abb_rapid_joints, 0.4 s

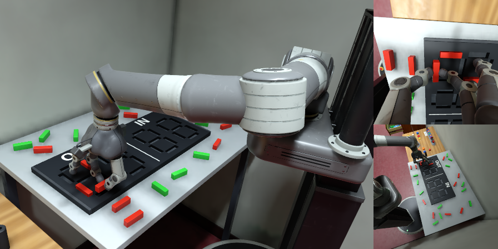R joints -84 81 -77 111 61 86 -30, 508 248 856, 4 -2 -100, 94 -34 4, 10, tips 0 -17 176, 30 95 177, 0 17 178, -30 97 176. Torso joints 795. Camera 154 883 1439, 20 -86 -48, -95 -28 11
MoveAbsJ [-84.1,80.8,-77.1,110.8,60.8,86.1,-30.0], vmax, fine, tool0;
g_MoveTo 10.4;
Set_thumb [0.0,-17.1,175.6];
Set_index [30.3,94.9,176.6];
Set_middle [0.0,16.6,177.7];
Set_ring [-30.3,97.2,175.6];
Set_torso [794.7];

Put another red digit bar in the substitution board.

MoveAbsJ [-84.3,81.7,-76.4,110.6,62.0,85.5,-29.5], vmax, fine, tool0;
g_MoveTo 0.0;
Set_thumb [0.0,-6.3,171.7];
Set_index [30.3,94.8,176.7];
Set_middle [0.0,-0.2,170.3];
Set_ring [-30.3,96.8,175.8];
